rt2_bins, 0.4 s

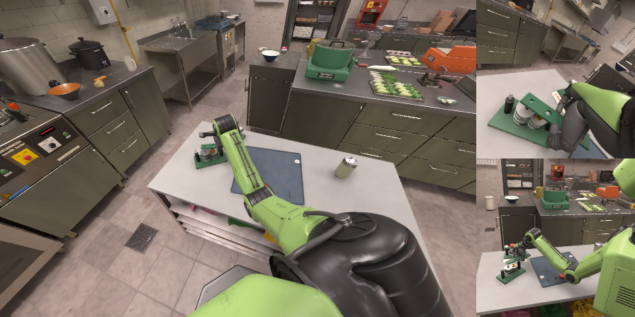R 643 -211 104, 2 8 -100, 96 -29 0, 13, tips 17 27 107, 18 65 108, 6 45 63, -10 43 56. Head -28 49. Camera 120 -37 633, 58 -31 -75, -48 -88 0

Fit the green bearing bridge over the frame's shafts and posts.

0 147 155 123 128 129 150 255 128 128 128 128 128 128 128 128 128 128 128 128 128 128
